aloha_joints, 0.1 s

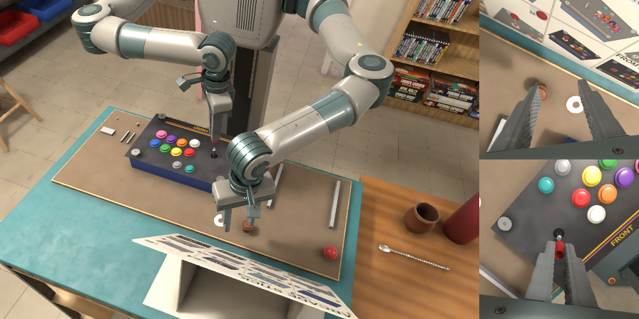R joints 88 4 -82 95 -92 98 -36, 536 97 168, 0 0 -100, -80 -59 0, 12. L joints 92 30 -98 69 -86 84 -106, 747 246 111, 0 0 -100, 59 -81 0, 52. Torso joints 709. Base. Camera 1128 319 825, -62 -15 -77, -32 94 8
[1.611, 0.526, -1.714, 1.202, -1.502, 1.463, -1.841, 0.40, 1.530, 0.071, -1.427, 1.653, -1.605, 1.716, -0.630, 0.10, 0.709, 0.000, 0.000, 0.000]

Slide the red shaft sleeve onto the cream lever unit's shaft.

[1.611, 0.526, -1.714, 1.202, -1.502, 1.463, -1.842, 0.40, 1.522, 0.072, -1.433, 1.656, -1.613, 1.710, -0.629, 0.00, 0.709, 0.000, 0.000, 0.000]
